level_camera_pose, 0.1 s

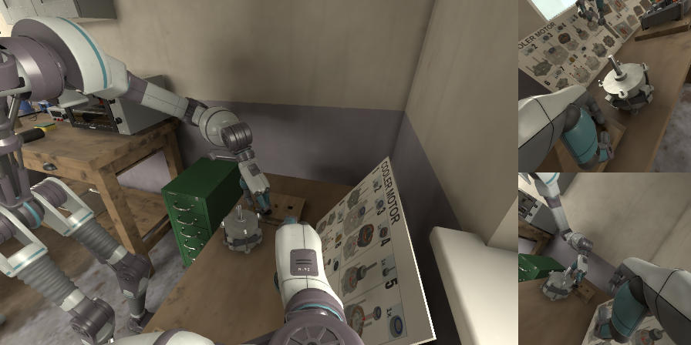R 46 366 295, 7 82 56, 10 -57 82, 19, tips 24 31 133, 25 86 135, 8 54 93. L -34 511 627, -2 100 3, -63 -3 78, 8, tips 24 -38 133, 26 -79 135, 8 -54 93. Base. Camera 535, -2 51 86, 100 4 0
R512591324507582556510443582019t500500500i500500500m500500500 L492628407498600503437497578008t500500500i500500500m500500500 B500500500

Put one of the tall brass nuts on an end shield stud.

Rt500499500m500501500 L492628407498600503437497578006t500497500i500503500
